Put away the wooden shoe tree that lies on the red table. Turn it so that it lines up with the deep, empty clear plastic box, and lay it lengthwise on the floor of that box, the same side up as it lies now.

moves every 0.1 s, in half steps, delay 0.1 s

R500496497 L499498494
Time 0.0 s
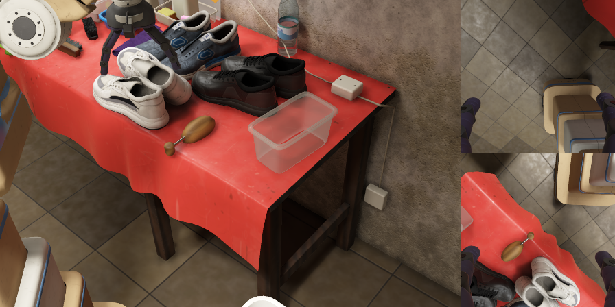C542 R445660493500600500400500493126t500426646i500574647e476559459 L274664557500600500600500507126t500575646i500426647e269604495

hold
R504498498502506501500
R512500497503512500500
R524502495506520499500
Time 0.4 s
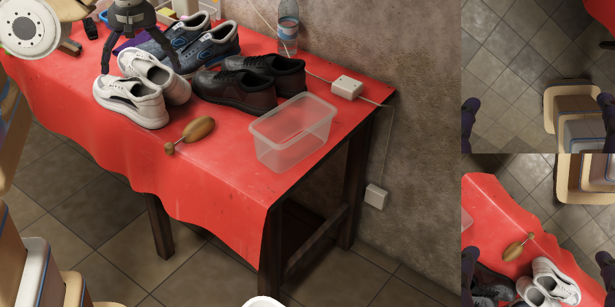C542 R446660493499600500400499496126t500426646i500574647e477559459 L274664557500600500600500507126t500575646i500426647e269604495

R532504494507528500500e519514475
R539508492508536503500e526520467
R541514489506542505500e531528463
R541522483506546505500e536540460
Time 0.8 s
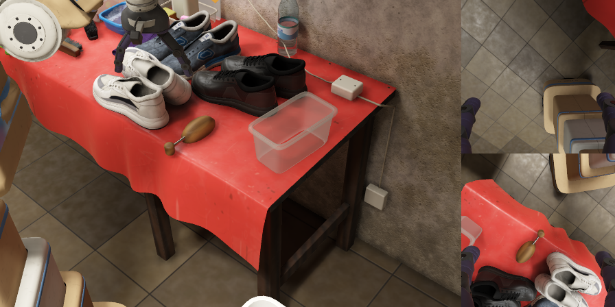C542 R454663492498600506402497521126t500426646i500574647e483564450 L274664557500600500600500507126t500575646i500426647e269604495

R536532480505550506500
R527540475503550510500
R512550471500552513500e536572467
R495560471499548514500e535586471
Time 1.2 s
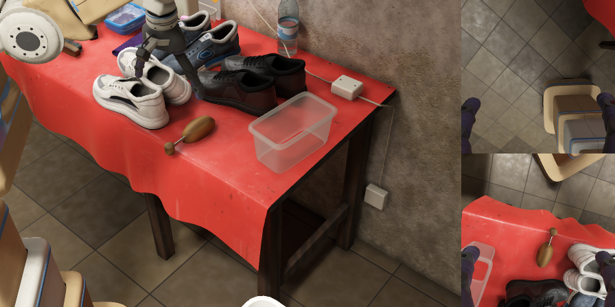C542 R460670489494599509414491550126t500426646i500574647e489572444 L274664557500600500600500507126t500575646i500426647e269604495

R478568473496546515500e529600485
R461572475493538515500e519606502
R443572479492532514500e513608520
R429568484490524510500
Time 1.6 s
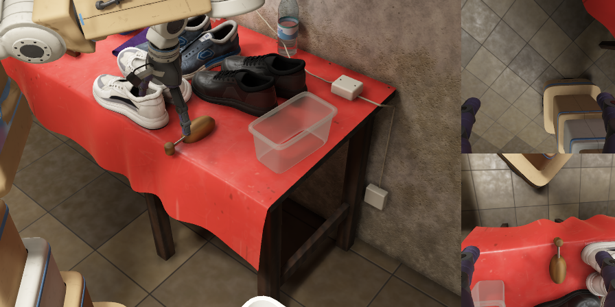C542 R452686484485598508437484576126t500426646i500574647e495596441 L274664557500600500600500507126t500575646i500426647e269604495

R423562489490516507500e491598554
R423554492490508503500e480582568
R430542499494502498500e470562578
R436534504497496490500e465544592
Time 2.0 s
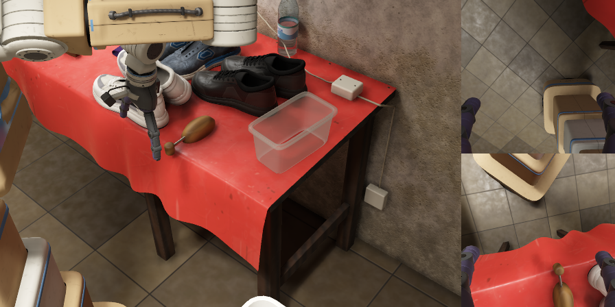C542 R437698483482598503443487581126t500426646i500574647e492612453 L274664557500600500600500507126t500575646i500426647e269604496

R453526509501492486500e457530593
R471516515505488481500e453512590
R487508523508488476500e449496589
R501500531514486473500e447484585
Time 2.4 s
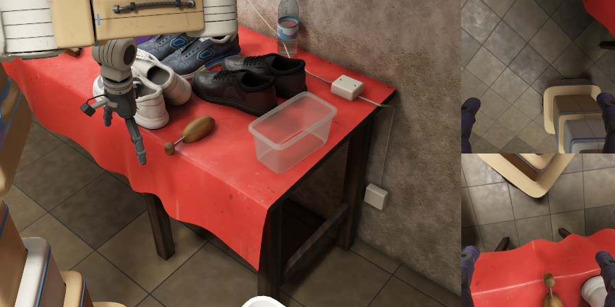C542 R431703487495600505436493577126t500426646i500574647e483616472 L274664557500600500600500507126t500575646i500426647e269604495

R515494537516488472500e447472575
R526488542518488471500e450464568
R531480544518490473500e456458554
R533476543518490473500e458462548
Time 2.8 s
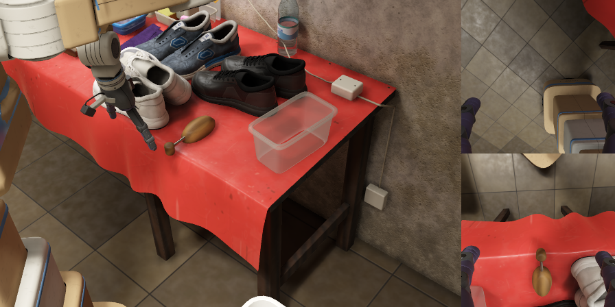C542 R436701496513598517429497570126t500426646i500574647e473609485 L274664557500600500600500507126t500575646i500426647e269604495

R531474539517492478500e460466535
R527474534515494481500e468468528
R522478527511496486500e477472520
R515484519509498489500e481484515
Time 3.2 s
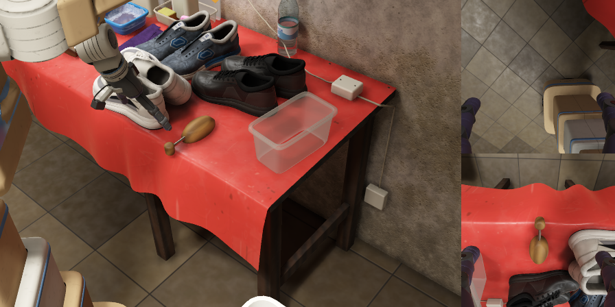C542 R442696504525593528425500567126t500426646i500574647e467602491 L274664557500600500600500507126t500575646i500426647e269604495

R508490509e488492506
R502494501502500497500
hold
hold
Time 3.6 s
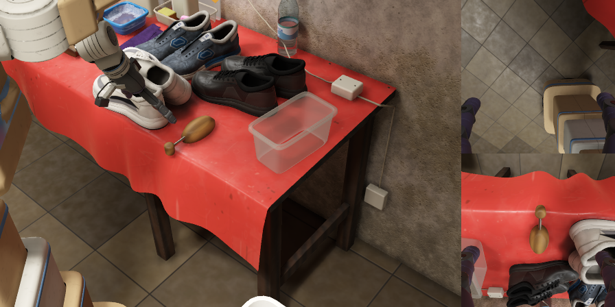C542 R443695506527591530425500566126t500426646i500574647e466601492 L274664557500600500600500507126t500575646i500426647e269604495

hold
hold
hold
R498496496
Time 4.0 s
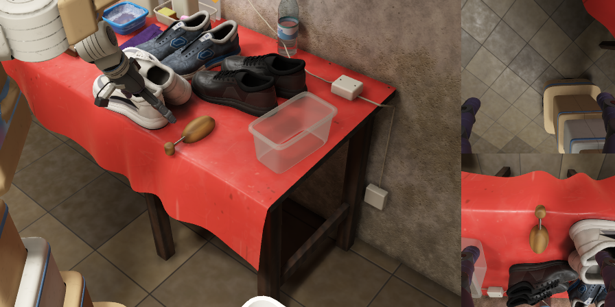C542 R443695506527591530425500566126t500426646i500574647e465601492 L274664557500600500600500507126t500575646i500426647e269604495

R498494493
hold
hold
hold
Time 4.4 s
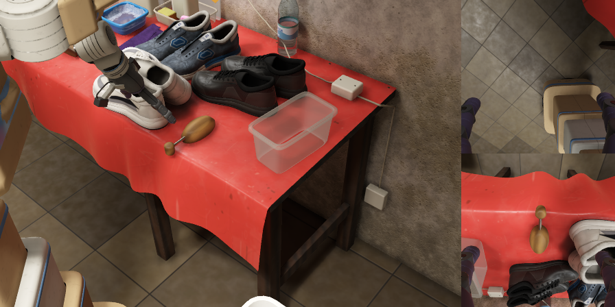C542 R443695505527591530425500566126t500426646i500574647e465601492 L274664557500600500600500507126t500575646i500426647e269604495

R498514499t500508500i500492500e495506504
R499530502t500512500i500488500e495516504
R499536502t500511500i500489500
R497534500t500508499i500490499
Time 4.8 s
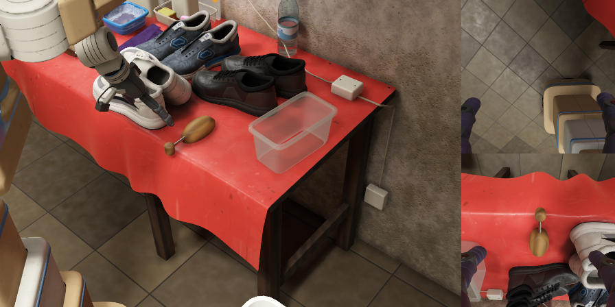C542 R443699506527591530425500566112t500435646i500564647e464602493 L274664557500600500600500507126t500575646i500426647e269604495

R497534500t500506500i500489500
R499534502t500505500i500489500
R499532502t500506500i500488500
R499532502t500507500i500489500
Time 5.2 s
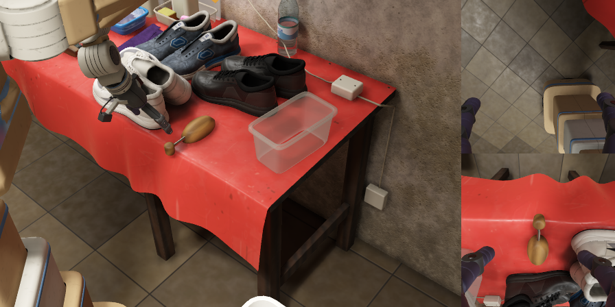C542 R443707506527591530425501566091t500443646i500551647e464608493 L274664557500600500600500507126t500575646i500426647e269604495

R497532500t500508500i500489500
R497532500t500508500i500488500e510536487
R497530500t500508500i500488500e516538482
R500526500t500508500i500495500e513528487
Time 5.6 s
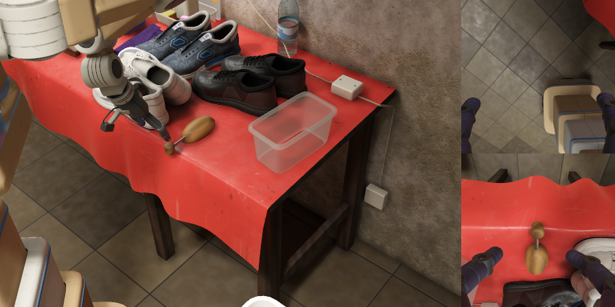C542 R443715507527591530425501566065t500455646i500535647e465616490 L274664557500600500600500507126t500575646i500426647e269604495

R500516500502498501500t500508500i500495500e502512494
R498504499t500511500e502504497
Rt500503500i500493499
Rt500512497i500479494
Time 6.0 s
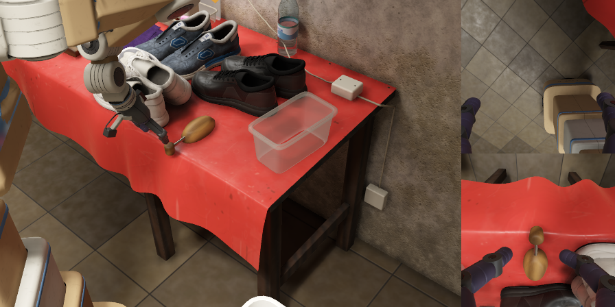C542 R443717507527591531425500566050t500465646i500531647e466618489 L274664557500600500600500507126t500575646i500426647e269604495

R500500497501500498500t500505500i500497500
R501512498510500490500t500504500
R502526501519500482500t500501501
R503532502524500478500
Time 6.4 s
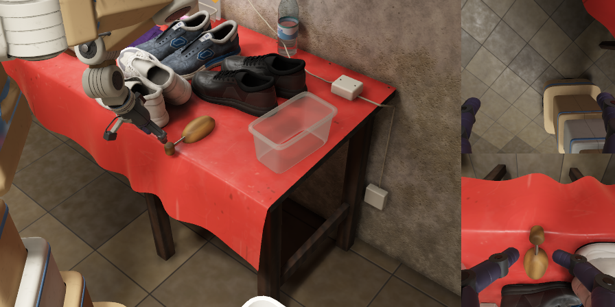C542 R443719508530589535425500566038t500471646i500525646e464619490 L274664557500600500600500507126t500575646i500426647e269604495

R503534502527500478500
R503534500527500478500t500501500e414576504
R503538500525500477500e376564513
R506536505525500477500e353554511
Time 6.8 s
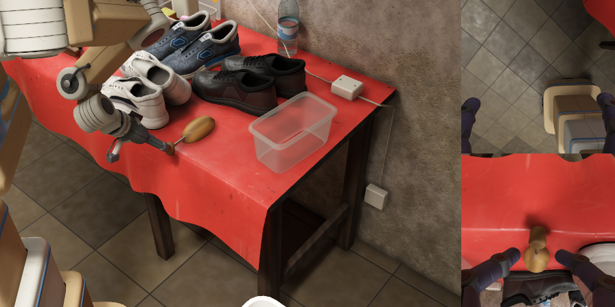C542 R445727508543576549425500566038t500472646i500527647e449634492 L274664557500600500600500507126t500575646i500426647e269604495

R509532515528500476500e372556490
R509528517526500479500
R512526514519500485500
R513522513515500487500e484538468
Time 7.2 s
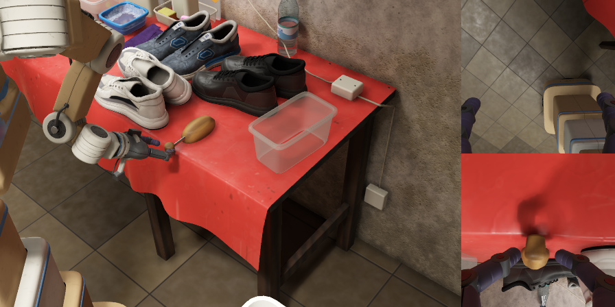C542 R447735512554557562425500566038t500472646i500527647e424648489 L273664557500600500600500507126t500575646i500426647e269604496

R513516510510500490500e494528475
R509508505506500495500e500514487
hold
hold
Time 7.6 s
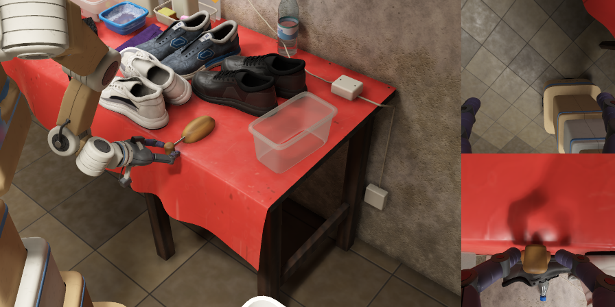C542 R449737514556551565424500566038t500473646i500527647e424652485 L273664557500600500600500507126t500575646i500426647e269604495

hold
hold
hold
R501496498
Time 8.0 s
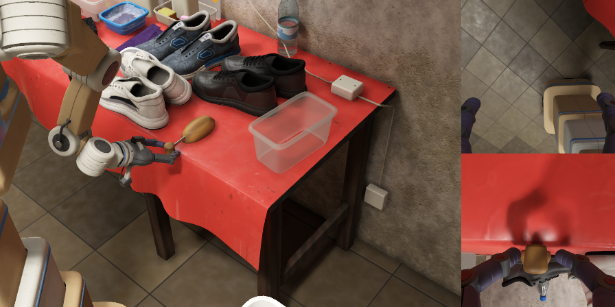C542 R449737514556552565424500566038t500473646i500527647e424652485 L273664557500600500600500507126t500575646i500426647e269604495

hold
hold
hold
R499496494t500504500i500495500
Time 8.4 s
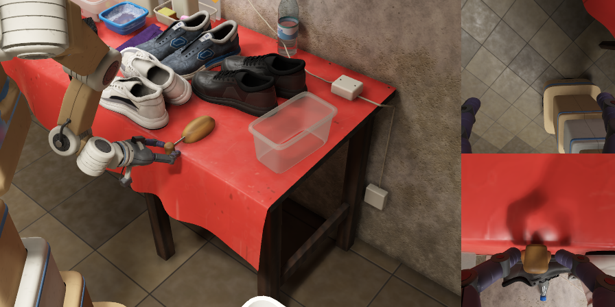C542 R449737514556552565424500566038t500473646i500527647e424652485 L274664557500600500600500507126t500575646i500426647e269604495

R499496492
Rt500504500i500495500e507502498
Rt500504500i500495500
Rt500504500i500495500
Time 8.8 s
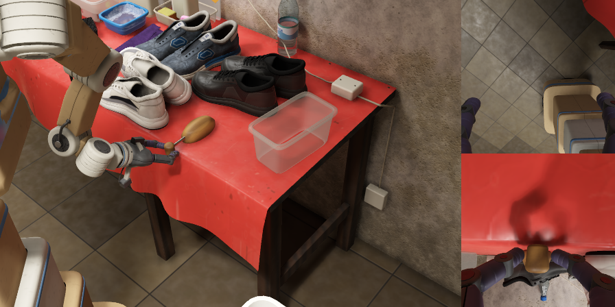C542 R449737513556552565425500566029t500477646i500522647e424652485 L274664557500600500600500507126t500575646i500426647e269604495

Rt500504500i500495500
Rt500504500i500495500
Rt500505498i500491497
R501494498499502502500t500514494i500477490
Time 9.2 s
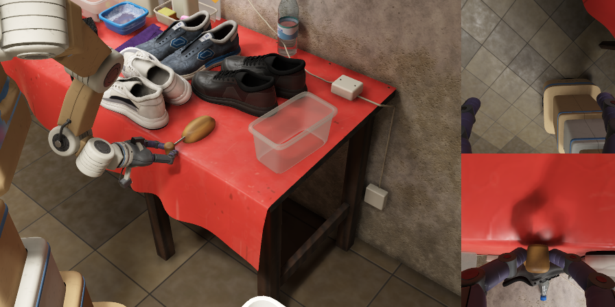C542 R449737513556552565424500566022t500480646i500519647e425652485 L274664557500600500600500507126t500575646i500426647e269604495

R503480500490502507500t500523489i500466481e532468527
R504462501481500515500t500526487i500463478e565436547
R505450504476500522500t500527486i500462477e585412553
R506446502473500525500i500461476e596394546
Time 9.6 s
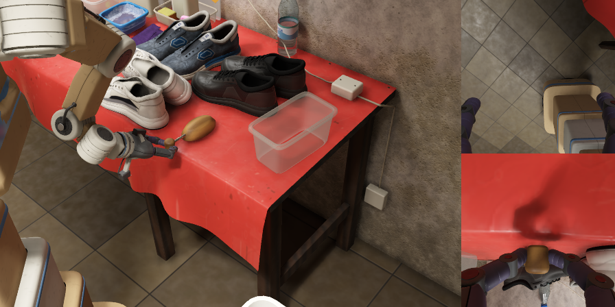C542 R449731514551563558425500566018t500482645i500516646e436642492 L274664557500600500600500507126t500575646i500426647e269604495

R504446501472500524500e598390530
R503444502472500524500e601388512
R504446505472500526500e602392492
R504448505472500526500e599408473
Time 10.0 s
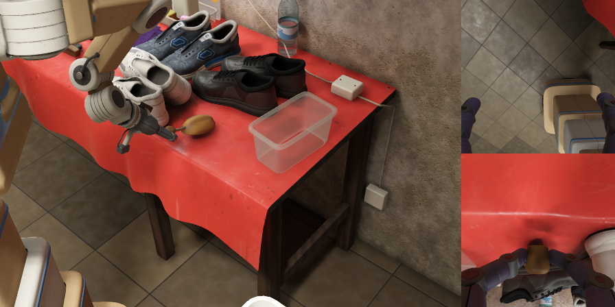C542 R450723514541579546425501566018t500482645i500516646e451626495 L274664557500600500600500507126t500575646i500426647e269604495

R505446506472500526500e594424456
R507440510472498526500e584438446
R509432515472498526500e570448445
R512424514472500524500e554456453
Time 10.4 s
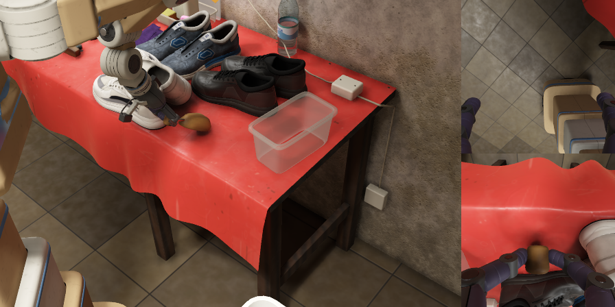C542 R451712516525592529425500566018t500482645i500516646e470609488 L274664557500600500600500507126t500575646i500426647e269604495

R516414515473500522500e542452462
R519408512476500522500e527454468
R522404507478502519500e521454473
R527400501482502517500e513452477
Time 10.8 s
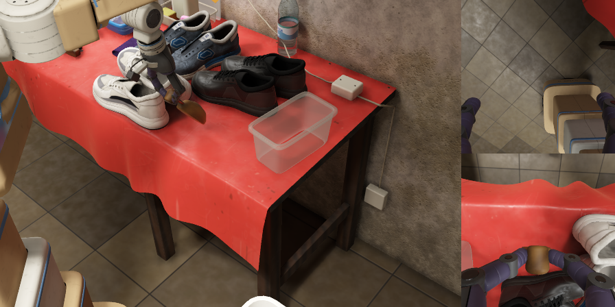C542 R455693519508599510425499566018t500482645i500516646e481597476 L274664557500600500600500507126t500575646i500426647e269604496

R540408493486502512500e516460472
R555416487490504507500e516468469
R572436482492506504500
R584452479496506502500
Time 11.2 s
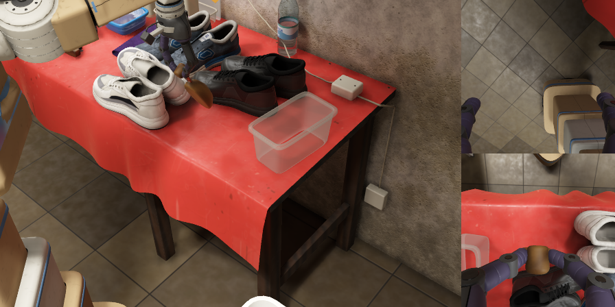C542 R466676516501600502426499568018t500482645i500516646e486591468 L274664557500600500600500507126t500575646i500426647e269604495

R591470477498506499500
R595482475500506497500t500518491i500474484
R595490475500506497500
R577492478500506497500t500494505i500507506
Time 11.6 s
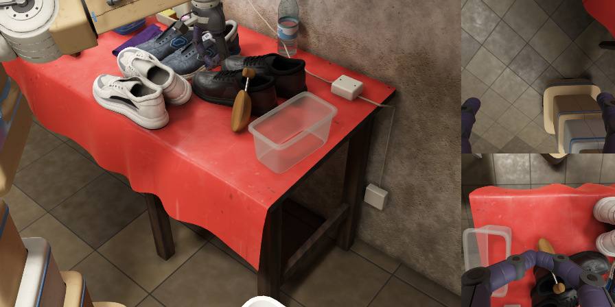C542 R486672512500600501429499571000t500492642i500503641e490593459 L274664557500600500600500507126t500575646i500426647e269604495

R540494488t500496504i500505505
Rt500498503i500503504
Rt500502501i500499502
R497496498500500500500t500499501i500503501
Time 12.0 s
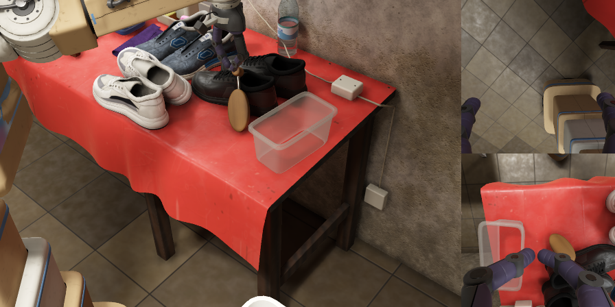C542 R491672511501600501430500572002t500489646i500507646e491593458 L274664557500600500600500507126t500575646i500426647e269604495

R496504515504492495500t500485500i500518500
R495512539507480488500t500479500i500524500
R493518558507472480500
R492520562507472480500
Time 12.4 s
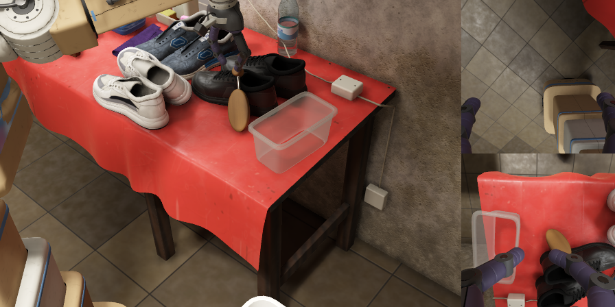C542 R491674516506600504424502565034t500473646i500524647e489592461 L274664557500600500600500507126t500575646i500426647e269604495

R492520562509472482500t500498500
R492520560509472482500
R494524561510470480500
R493528565510470480500e472522546
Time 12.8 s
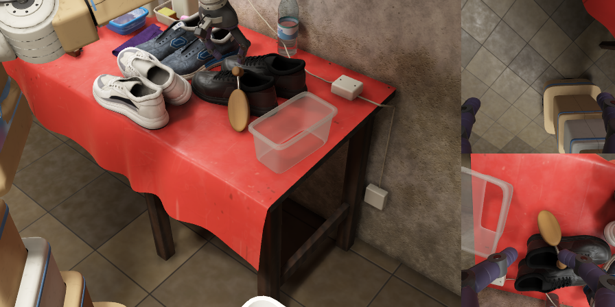C542 R490680532519597513412511546045t500469646i500530647e483592473 L274664557500600500600500507126t500575646i500426647e269604495

R493530565511472483500e473528542
R493534565511474483500e469528544
R494538564509476485500
R493538558508480486500
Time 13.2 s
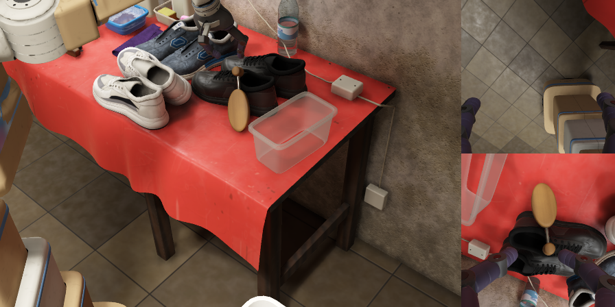C542 R489688546527594523407520530045t500469646i500530647e477597482 L274664557500600500600500507126t500575646i500426647e269604495

R494536551506484489500
R494532544505486491500e463540535
R496522528505490494500
R498508509
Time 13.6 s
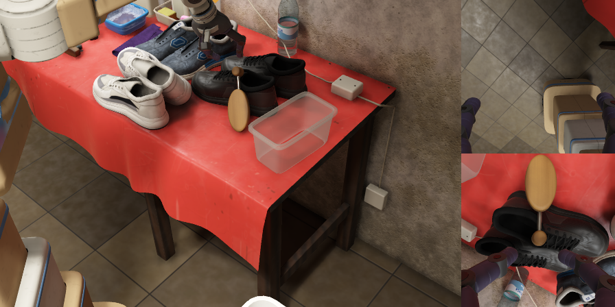C542 R488695555530591528406525521045t500469646i500530647e471604488 L274664557500600500600500507126t500575646i500426647e269604495

hold
hold
hold
hold
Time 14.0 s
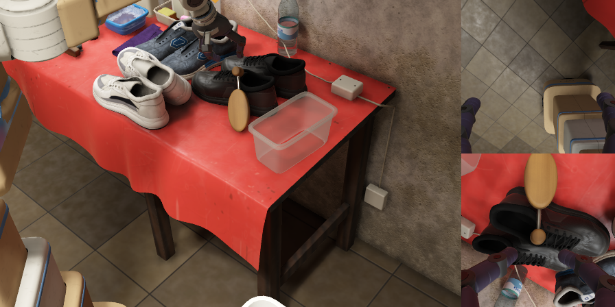C542 R488695556530591529405525521045t500469646i500530647e471604487 L274664557500600500600500507126t500575646i500426647e269604495

hold
R497496498
hold
hold
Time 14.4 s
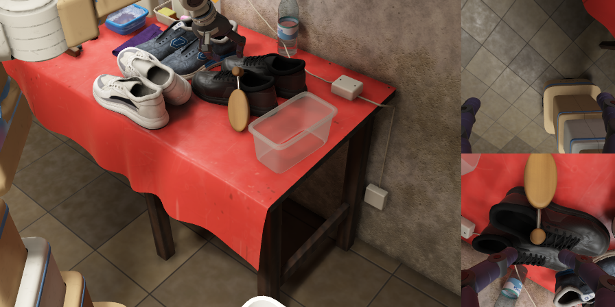C542 R488695556530591529405525521045t500469646i500530647e471604487 L274664557500600500600500507126t500575646i500426647e269604495

hold
R502512501498502499500t500501500i500498500
R505528506496502499500t500507499i500490498
R508534509496502499500t500503500i500497500
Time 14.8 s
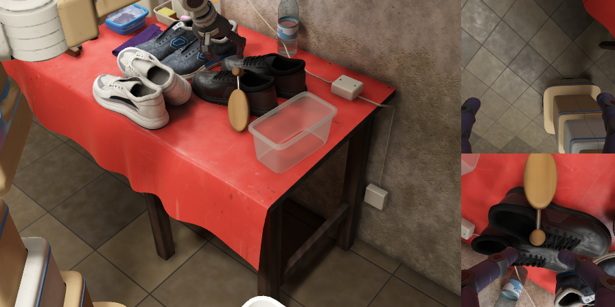C542 R489699557531591528406525522040t500471646i500528646e468606490 L274664557500600500600500507126t500575646i500426647e269604495

R508532509497502500500t500508498i500488497
R508530506497504500500t500499501i500502501
R508528506t500498501
R508526503498502499500t500497501
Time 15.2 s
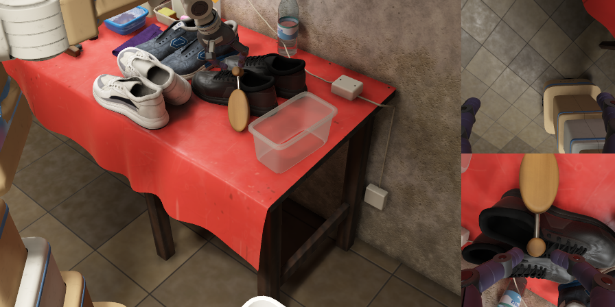C542 R491706559531592525406525523034t500473646i500524646e460614494 L274664557500600500600500507126t500575646i500426647e269604495

R506522502
R506520499
R503512500
R500504497
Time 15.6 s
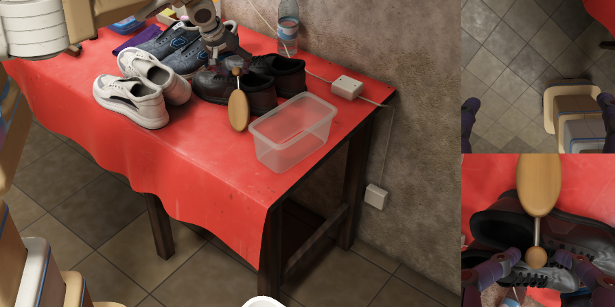C542 R493711560531592524406526523037t500473646i500526647e453620496 L274664557500600500600500507126t500575646i500426647e269604495

hold
R498494493
hold
hold
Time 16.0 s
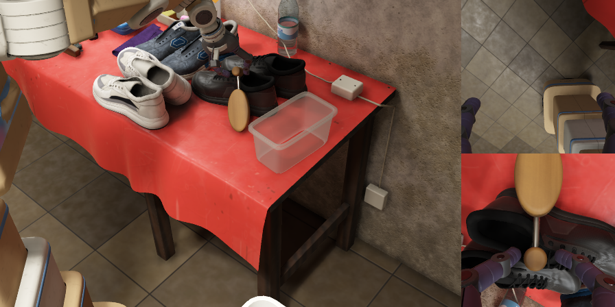C542 R493712561531592524406526523038t500473646i500526647e449625497 L274664557500600500600500507126t500575646i500426647e269604495

R496494489t500505500i500495500
R497492488
Rt500505500i500495500
Rt500505500i500495500
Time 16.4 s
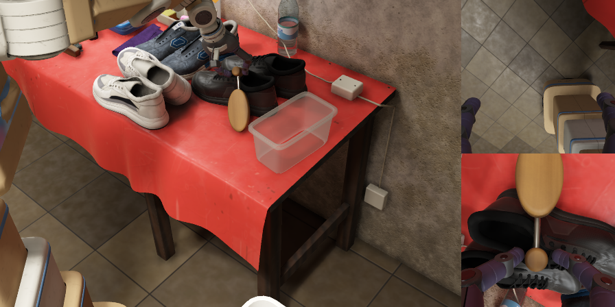C542 R493711560532592524406526523029t500477646i500523647e450623496 L274664557500600500600500507126t500575646i500426647e269604495

Rt500505500i500495500
Rt500505500i500495500
Rt500501500i500499500
Rt500504499i500494498
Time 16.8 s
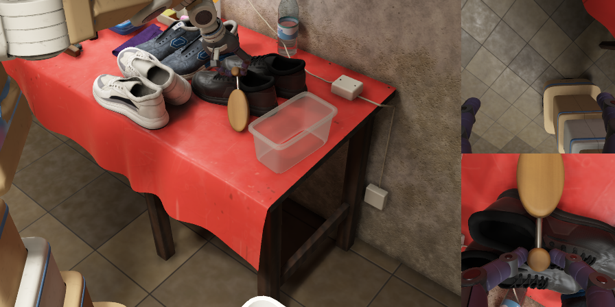C542 R493711560532592524406526523022t500481647i500519647e451623496 L274664557500600500600500507126t500575646i500426647e269604495

Rt500507497i500489496
Rt500509496i500486494
Ri500488496
Rt500508497i500488496e489510501
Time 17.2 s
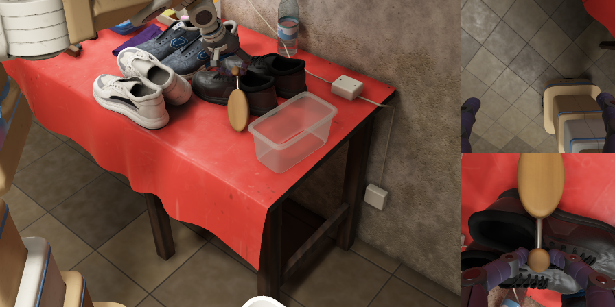C542 R493711560532592524406526523019t500482646i500518646e451623496 L274664557500600500600500507126t500575646i500426647e269604495

Re482514504
R497494485499500502500t500507498i500489497
R493486480498502503500e522484494
R491474478498502503500e544470489
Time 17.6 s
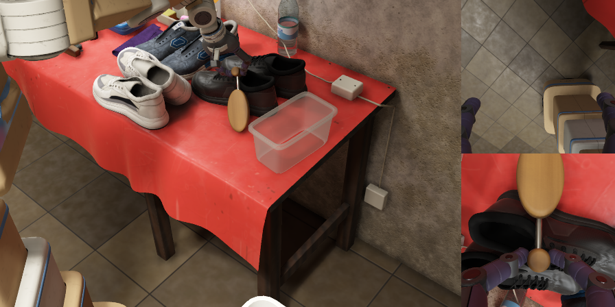C542 R493711559531592523406525524020t500482646i500518647e452623496 L274664557500600500600500507126t500575646i500426647e269604495

R490464477498502503500e549466485
R486462472494502505500
R486466466491504508500
R485468463489506511500
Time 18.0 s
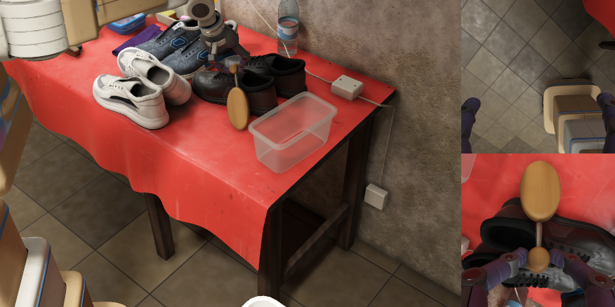C542 R492706556529594520406524524019t500482646i500518647e461617493 L274664557500600500600500507126t500575646i500426647e269604495

R484470458486508515500
R485472453481510518500
R483476447479510521500
R479478446479512521500
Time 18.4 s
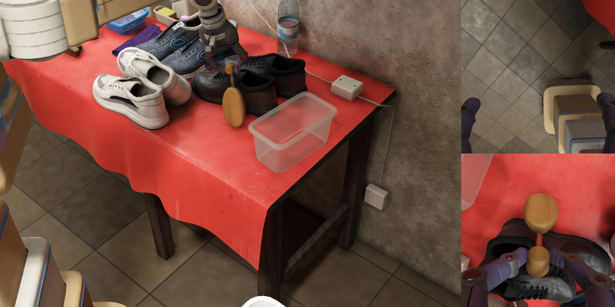C542 R489701548519598508405516528019t500482646i500517647e462613493 L274664557500600500600500507126t500575646i500426647e269604495

R479478446479512521500
R481478450479512521500
R483482447477512520500
R481488443478512519500
